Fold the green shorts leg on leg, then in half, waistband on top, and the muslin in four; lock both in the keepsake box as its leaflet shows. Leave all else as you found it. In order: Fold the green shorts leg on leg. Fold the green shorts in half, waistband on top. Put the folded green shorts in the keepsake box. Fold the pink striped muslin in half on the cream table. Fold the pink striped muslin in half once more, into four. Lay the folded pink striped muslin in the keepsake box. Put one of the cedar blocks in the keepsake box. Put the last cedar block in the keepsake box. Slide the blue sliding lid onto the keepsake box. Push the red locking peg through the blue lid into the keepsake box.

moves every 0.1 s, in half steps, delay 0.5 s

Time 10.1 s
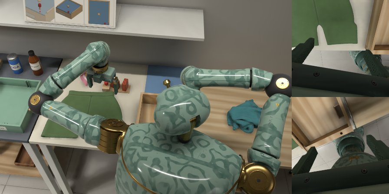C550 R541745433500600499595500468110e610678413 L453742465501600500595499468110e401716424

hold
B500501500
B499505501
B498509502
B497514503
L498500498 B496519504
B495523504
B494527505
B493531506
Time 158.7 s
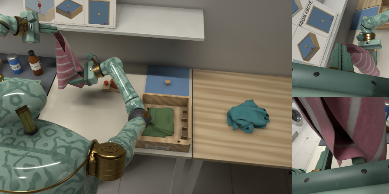C550 R410751488406531489488500599034e493750430 L410678486567550554504571429002e317695453

hold
hold
hold
hold
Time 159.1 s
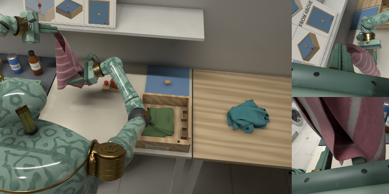C550 R410751488406531489488500599034e492750431 L410678486567550554504571429002e317695453

hold
hold
hold
R502498500500500500493
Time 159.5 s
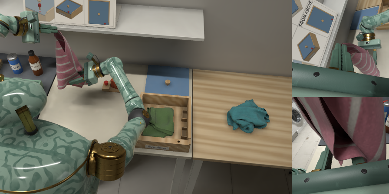C550 R410751488406531489488500599034e492750431 L410678486567550554504571429002e317695453

R503498504500500500490
R503498506500500500492
R501498506500500500490
R501498506
R501498506500500500493
R501498508500500500493
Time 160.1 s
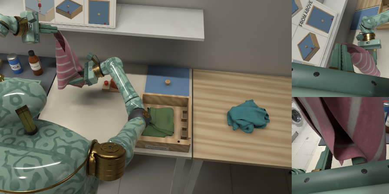C550 R410751488406531489488500599027e492750431 L410678486567550554504571429002e317695453

R501498510500500500495
hold
R500498502
hold
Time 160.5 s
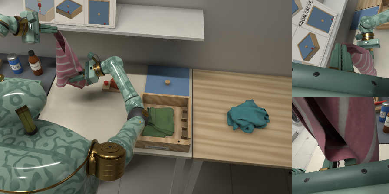C550 R410751490406531489488500599014e492749431 L410678486567550554504571429002e317695453

hold
hold
hold
hold
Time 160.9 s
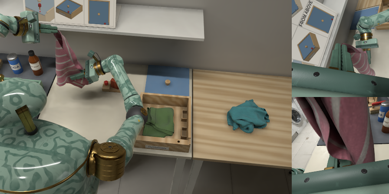C550 R410751491406531489488500599002e490748432 L410678486567550554504571429002e317695453

hold
hold
hold
hold
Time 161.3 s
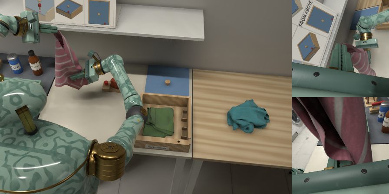C550 R410751492406531489488500599002e490748432 L410678486567550554504571429002e317695453

hold
hold
hold
hold
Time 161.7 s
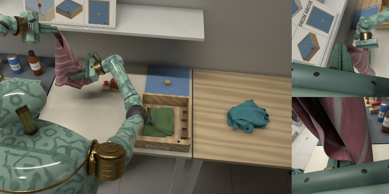C550 R410751492406531489488500599002e490748432 L410678486567550554504571429002e317695453

hold
hold
hold
hold
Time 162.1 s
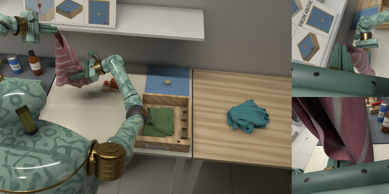C550 R410751492406531489488500599002e490748432 L410678486567550554504571429002e317695453

R502498498 L500500498
R509496495501502496500 L497502496498496498500
R519494489503504494500 L497504496494492497500
R524490485505504491500 L497506494493490495500
